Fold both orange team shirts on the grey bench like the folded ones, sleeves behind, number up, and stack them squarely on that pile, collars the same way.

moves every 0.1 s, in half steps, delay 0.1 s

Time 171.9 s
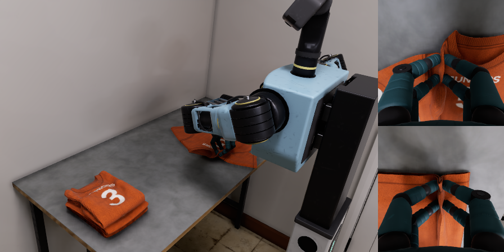C527 R601679615500600500579500439001t518491629i519508629m481508629r481492629e651584574 L545676547500600499421500561000t519509629i519493629m481492629r481508629e511607480

R489434496498500501500 L494446487
R489430494 L492442486500498500500
R489428494 L492440488
R486428493 L492438486
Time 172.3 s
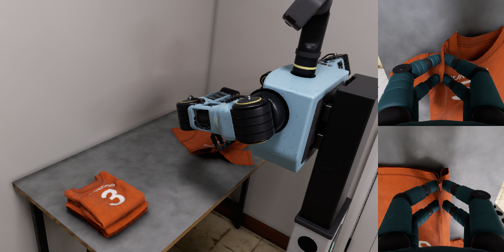C527 R599669615500600500579500439001t518491629i519508629m481508629r481492629e654583572 L545668545500600500421500561000t519509629i519493629m481492629r481508629e507604479

R485428491 L487436486
R484430488 L484434483
R480430485 L481434482
R479430483 L478432481
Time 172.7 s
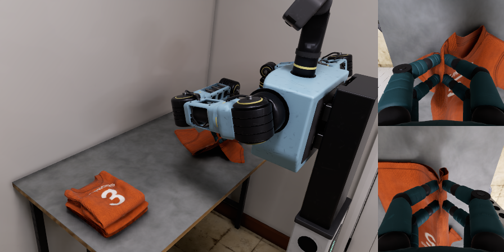C527 R596658614500600500579500439001t518491629i519508629m481508629r481492629e656582570 L542658543500600500421500561000t519509629i519493629m481492629r481508629e503600478

R478430481 L476432480
R478432479 L475432478500500500500
R476432476500500500500 L475430478
R473434475 L474432476
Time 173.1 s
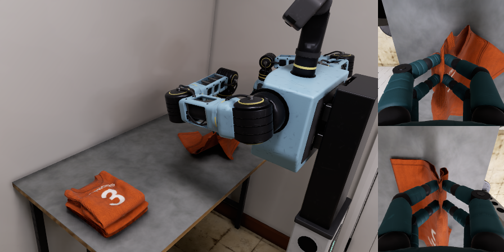C527 R593647611500600500579500439001t518491629i519508629m481508629r481492629e657581570 L539647541500600500421500561000t519509629i519493629m481492629r481508629e499596476

R473434473 L474432476
R473434473 L473434475
R474436472 L473434475
R474436472 L474434472
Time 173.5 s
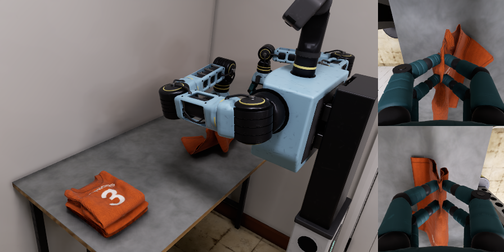C527 R588636607500600500579500439001t518491629i519508629m481508629r481492629e656580570 L534636537500600500421500561000t519509629i519493629m481492629r481508629e494591473

R476436471 L474436470e473450479
R475436469 L475436469e472442475
R475436468e487496510 L475436468e473434475
R474436466e480496513 L474434466e477444473
